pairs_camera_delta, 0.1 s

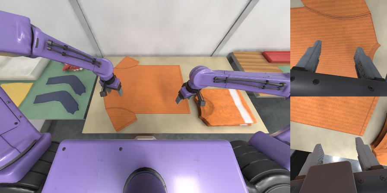R 229 16 582, -1 47 88, 92 -35 19, 67. L -185 -27 601, 0 47 88, -97 -23 12, 67. Base. Head 0 62. Camera 1501, 0 -47 -88

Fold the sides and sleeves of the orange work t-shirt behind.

R: position x=+20 y=+13 z=+15 rotation rx=+0.0 ry=-4.5 rz=-9.5 grip=-5 | L: position x=+6 y=+37 z=+3 rotation rx=+0.0 ry=+3.3 rz=+6.2 grip=-4 | base forward=+0 left=+0 turn_left=+0.0 | head pan=-0.1 tilt=+0.0
